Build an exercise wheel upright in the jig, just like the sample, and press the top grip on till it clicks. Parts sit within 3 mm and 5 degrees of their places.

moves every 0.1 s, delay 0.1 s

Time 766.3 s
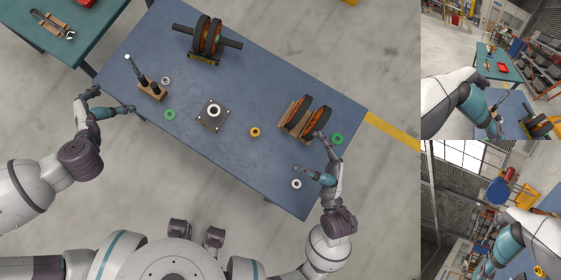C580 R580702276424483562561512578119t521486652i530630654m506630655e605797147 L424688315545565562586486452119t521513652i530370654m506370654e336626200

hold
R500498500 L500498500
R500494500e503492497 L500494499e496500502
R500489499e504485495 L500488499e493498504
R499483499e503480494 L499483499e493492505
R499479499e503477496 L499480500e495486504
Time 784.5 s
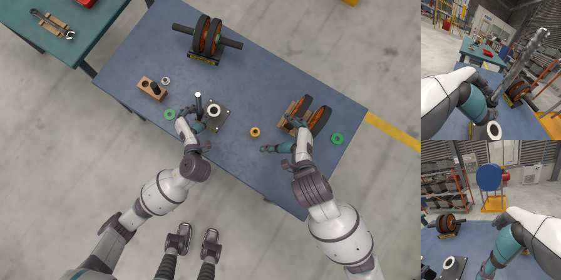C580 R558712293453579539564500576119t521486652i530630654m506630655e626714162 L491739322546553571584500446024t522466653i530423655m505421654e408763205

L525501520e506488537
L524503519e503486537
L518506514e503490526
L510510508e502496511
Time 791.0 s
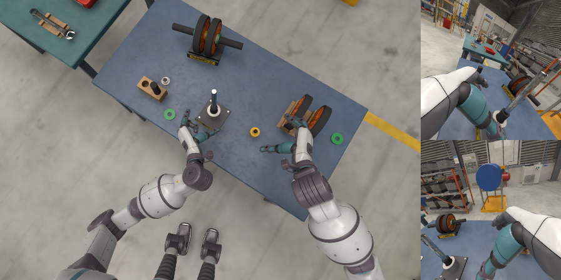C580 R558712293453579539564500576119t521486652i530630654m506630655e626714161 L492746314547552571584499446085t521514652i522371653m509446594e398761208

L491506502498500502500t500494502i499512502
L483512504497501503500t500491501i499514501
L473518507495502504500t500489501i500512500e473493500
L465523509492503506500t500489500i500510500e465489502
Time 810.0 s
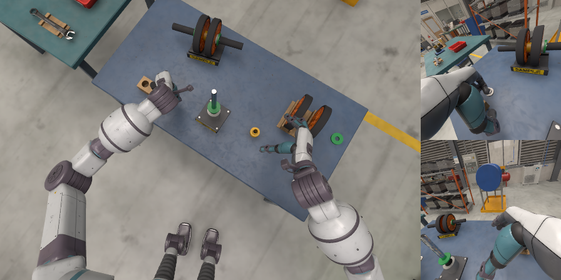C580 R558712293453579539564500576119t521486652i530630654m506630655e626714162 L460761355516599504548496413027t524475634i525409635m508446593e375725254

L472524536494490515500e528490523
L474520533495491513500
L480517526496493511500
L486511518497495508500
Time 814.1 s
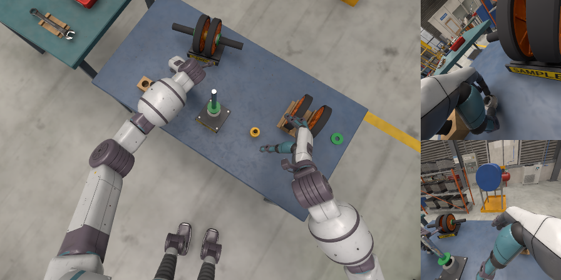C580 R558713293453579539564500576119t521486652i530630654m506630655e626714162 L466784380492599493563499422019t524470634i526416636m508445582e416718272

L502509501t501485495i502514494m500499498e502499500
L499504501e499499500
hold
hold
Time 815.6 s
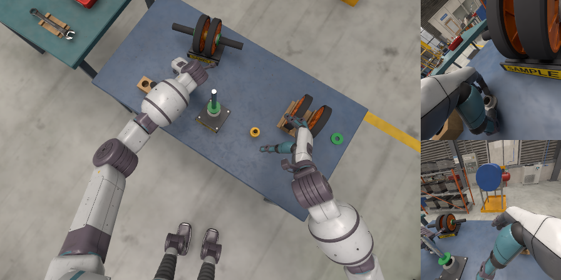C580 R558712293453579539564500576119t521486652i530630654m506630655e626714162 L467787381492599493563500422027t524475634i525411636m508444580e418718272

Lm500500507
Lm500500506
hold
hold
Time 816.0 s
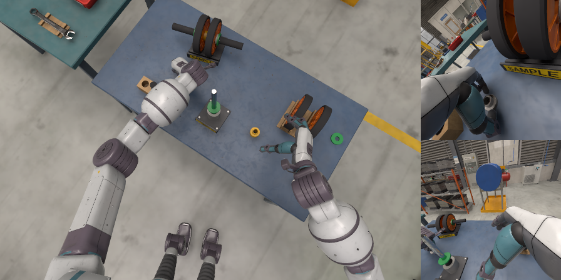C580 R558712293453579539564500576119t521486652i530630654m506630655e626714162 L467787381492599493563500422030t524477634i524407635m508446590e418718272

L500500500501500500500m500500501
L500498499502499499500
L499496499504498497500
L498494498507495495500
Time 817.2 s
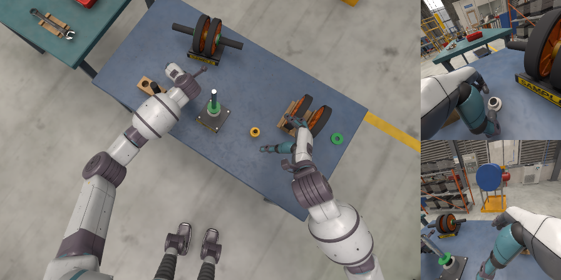C580 R558712293453579539564501577119t521486652i530630654m506630655e626714161 L467782379514596525579504439030t524477633i524407635m508446593e404729261

L499498495513491490500e490512485
L499498495512492491500
L499500495510493492500
L499499497508494494500
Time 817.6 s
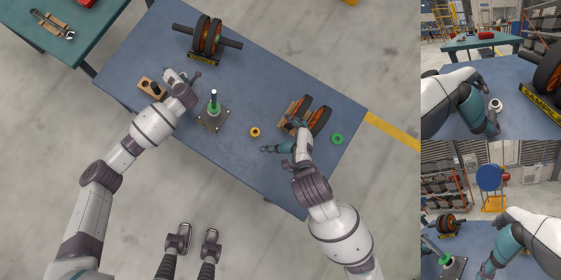C580 R558712293453579539564500577119t521486652i530630654m506630655e626714161 L466780377523587543587502450030t524477633i524407635m508446593e400735254

L499499498505496496500
hold
hold
hold
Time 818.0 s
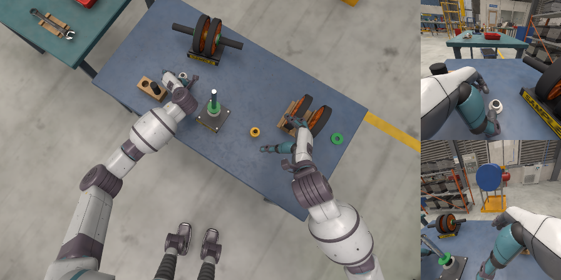C580 R558712293453579539564500576119t521486652i530630654m506630655e626714161 L466780377526582551590500455030t524477633i524407635m508446593e399737251

Lt500499500i500501500
Lt500496500i500504500m500500498
L502502502t500499500i500501500m500500501
L505504506t500497499i500503499m500500499
L507507509t500501500i500499500m500500501
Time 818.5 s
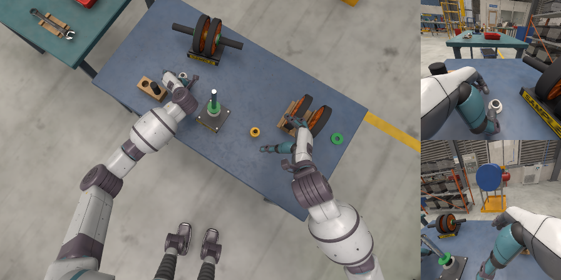C580 R558712293453579539564500576119t521486652i530630654m506630655e626714161 L466780377526582551589500455027t524475633i525409635m508446592e399737251

L507509509
L504511507
L502511504
L501509502
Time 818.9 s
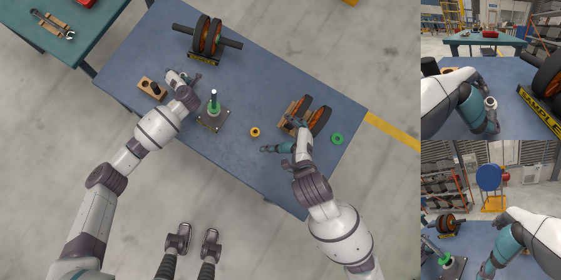C580 R558713293453579539564500576119t521486652i530630654m506630655e626714162 L468784381525582551589500455028t524475633i525409635m508446593e404737253

L500506500
L500503500t500496500i500503500
L500502500t500495500i500505500
L500502500t500495500
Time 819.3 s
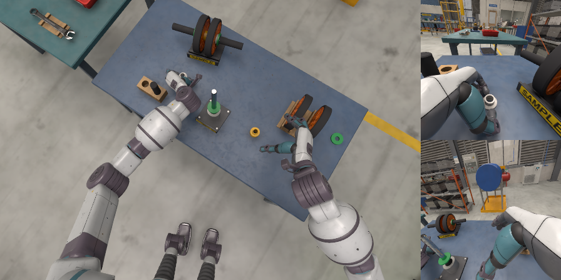C580 R558712293453579539564500576119t521486652i530630654m506630655e626714162 L469787381526582551590500455026t524474634i525410635m508446593e405737253

Lt500497500i500505500
Lt500498500i501505500
Lt500498499i501505500
Lt500500499i500502499
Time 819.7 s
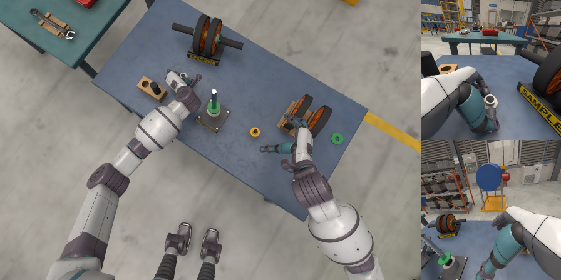C580 R558712293453579539564500576119t521486652i530630654m506630655e626714161 L469787381526582551590500455020t524470634i525415635m508446593e405738252

Lt501494497i501506497m500500497
Lt502488496i502511495m500501496
Lt501487496i502513495
Lt500486495i502515494m500500496
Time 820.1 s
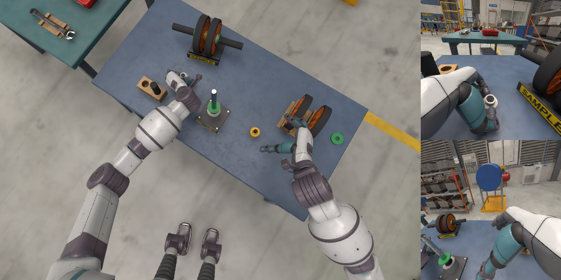C580 R558712293453579539564500576119t521486652i530630654m506630655e626714161 L469787381526582551590500455019t525470633i526415635m508446590e405738252

L500498500m500500496
L500494500t501485495m500500496e498497503
L500489500m500500496e497496504
L501485500e497496504
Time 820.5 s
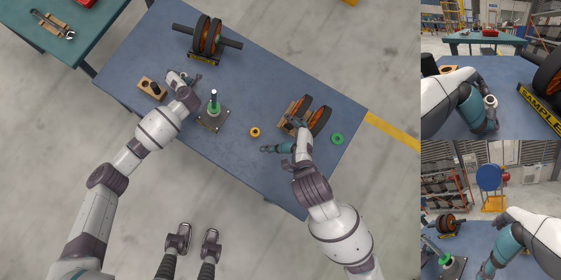C580 R558712293453579539564500576119t521486652i530630654m506630655e626714161 L469785381525582551590500455019t524470634i525415635m508446585e405737253

L501479498m500500496e495496503
L501468497500501500500e491495504
L503460492500504500500m500499497e485494503
L506461485500508500500e480496500
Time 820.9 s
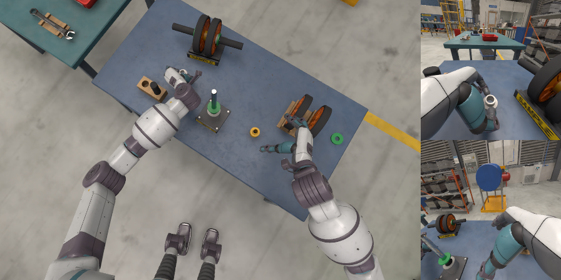C580 R558712293453579539564501577119t521486652i530630654m506630655e626714161 L469775380526582551589500454019t524470634i525416635m508446581e402735254

L508462479500511500500e476496497
L509464475499512500500m500499499e474496496
L511465473499513500500e474494496
L511467473499514500500e475494496
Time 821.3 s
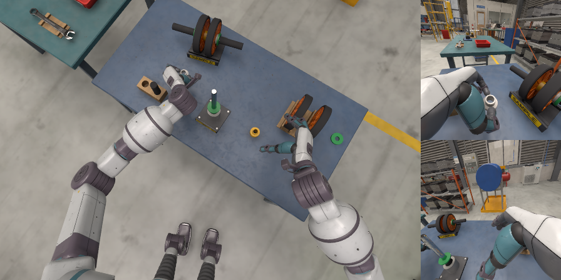C580 R558712293453579539564500577119t521486652i530630654m506630655e626714161 L473759371533582547581501442020t524470634i525416635m508445579e393734253

L511466473499515500500e476492497
L511466473499514499500e477492498
L511465473499514499500e479490500
L511466473499514499500e480489501
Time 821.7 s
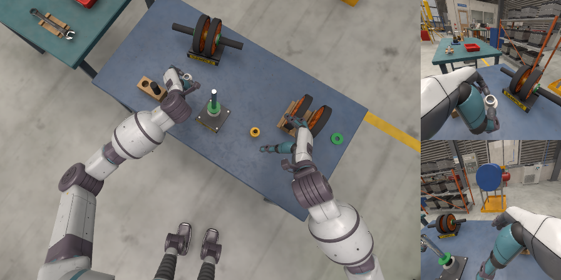C580 R558712293453579539564501577119t521486652i530630654m506630655e626714161 L478745359541582540569501427020t524470634i525416635m508444579e384731252

L511465474499515500500
L511466474499514500500
L511465473499514499500
L512466473499514499500e485487504
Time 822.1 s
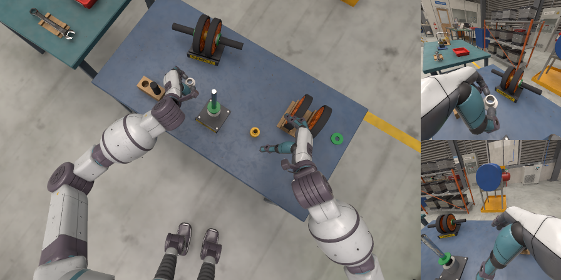C580 R558712293453579539564500577119t521486652i530630654m506630655e626714161 L482731348548582531553501415020t524470634i525416635m508444579e377727253

L512465474500515500500e486484506
L511464474500515500500e488484507
L511466474499514499500e491486507
L511468475499513499500
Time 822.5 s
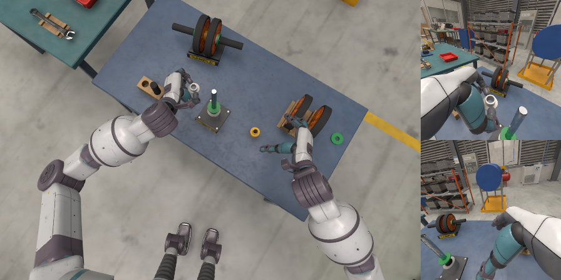C580 R558712293453579539564500576119t521486652i530630654m506630655e626714161 L487717336553582521536501407020t524470634i525416635m508444579e371721254

L510472480499511500500
L508479485499509500500
L504488491
L502495496499503499500
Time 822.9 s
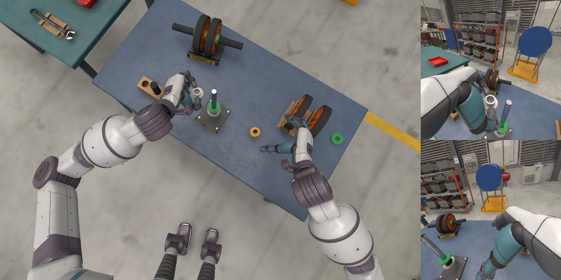C580 R558712293453579539564500576119t521486652i530630654m506630655e626714161 L491707328555582513522501403020t524470634i525416635m508444579e370717257

hold
hold
hold
L507500502
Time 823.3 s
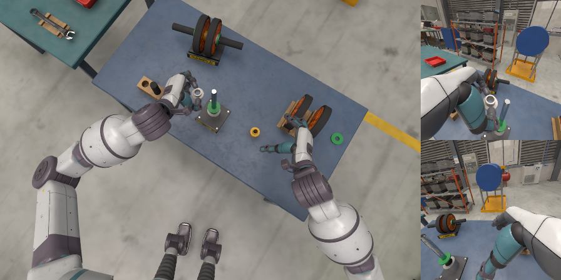C580 R558712293453579539564500576119t521486652i530630654m506630655e626714161 L491707327556582512521500402020t524470634i525416635m508444579e370716257

L515501505
L525501507
L530502509499499500500e528501514
L529505508
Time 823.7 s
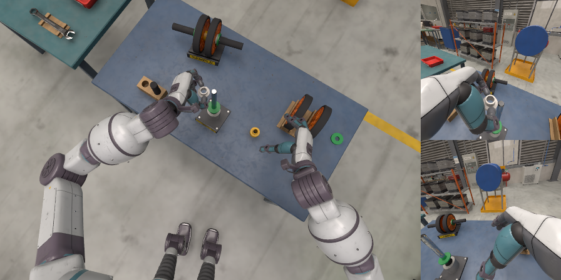C580 R558712293453579539564500576119t521486652i530630654m506630655e626714162 L498707329556582512521500402020t524470634i525416635m508444579e375717260

L521508506
L511510503
L503509501
L500509500
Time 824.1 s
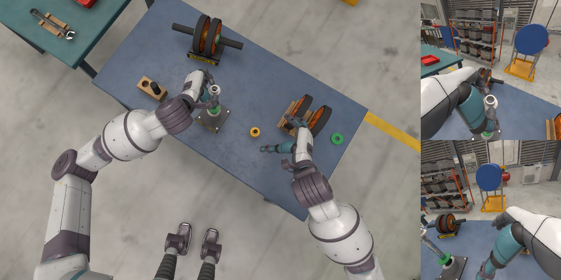C580 R558713293453579539564501576119t521486652i530630654m506630655e626714161 L505710332556582511522499402020t524470634i525416635m508444579e383719263

L499508500
L500504500
hold
hold
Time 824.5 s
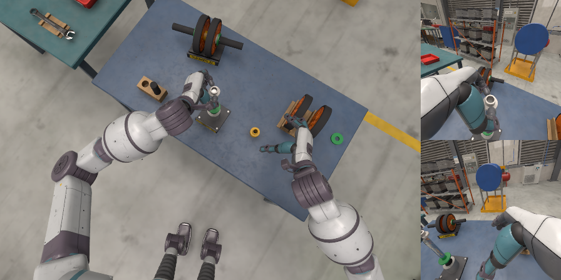C580 R558712293453579539564500576119t521486652i530630654m506630655e626714161 L505713331556582511522499402020t524470634i525416635m508444579e383720262

hold
L500508500
L500518500
L500532499e493511488
L500540499500501500500e492513485
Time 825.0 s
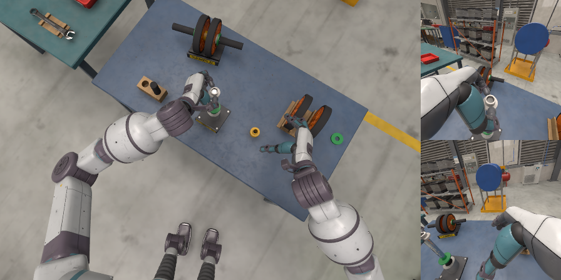C580 R558712293453579539564500576119t521486652i530630654m506630655e626714161 L505716331556582511522499402020t524470634i525416635m508444579e383721260

L500549500e492516482
L500551500e494518480
L500551499e495517480
L500547499e496515482
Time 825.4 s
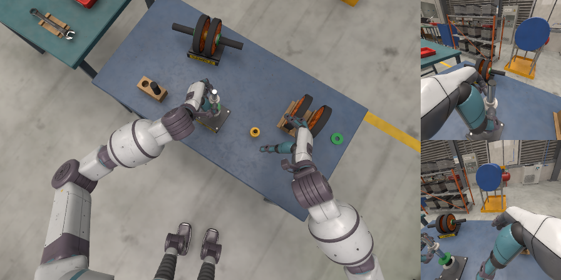C580 R558712293453579539564500576119t521486652i530630654m506630655e626714161 L505734332556582511521499402020t524470634i525416635m508444579e380727254

L500538499
L500529499
L500520499
L500514499
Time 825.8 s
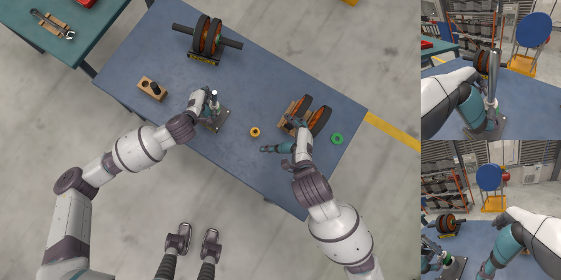C580 R558712293453579539564500576119t521486652i530630654m506630655e626714161 L505750331556582511521498402020t524470634i525416635m508444579e379732248

L500508499
hold
hold
Rt500502501i500499501m500498500 Lt501489495i502511496
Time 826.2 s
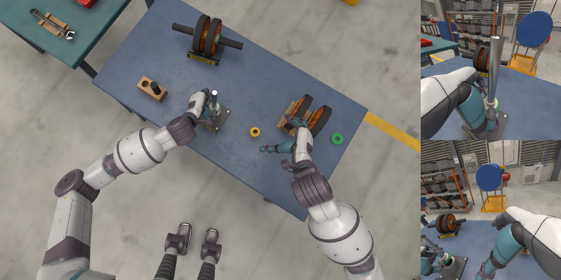C580 R558712293453579539564500576119t521486652i530630654m506630655e626714161 L505754331556582511521499402020t524470634i525416635m508444579e379734246

Rt500505501i500495501m500495500 L501500500t500496499i500504499
Rt500508501i500492501m500492500 Lt500501500i500499500
Rt500509501i500491500m500490500
Rt500510500i500495498m500489500 Lt500502500i500499500
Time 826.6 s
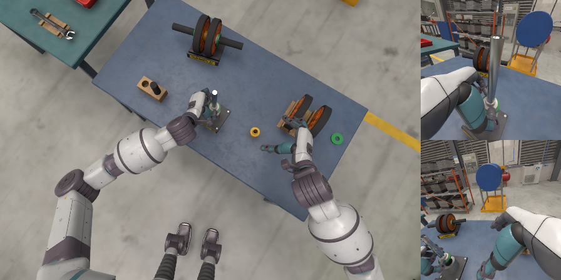C580 R558713293453579539564500576108t522493653i530619657m506624654e626714161 L505754331556582511521499402020t524470634i525415635m508444579e379734246

Rt500511500i500497498m500489500 L499499500t500502500i500499500
Rt500511500i500496499m500489500 L493497499t500504500i499497500
Rt500511500i500493500m500489500 L485495497t500506501i499492500m500501504
Rt500511500i500490500m500489500 L475491495t500504500i499494500m500500507e475490496
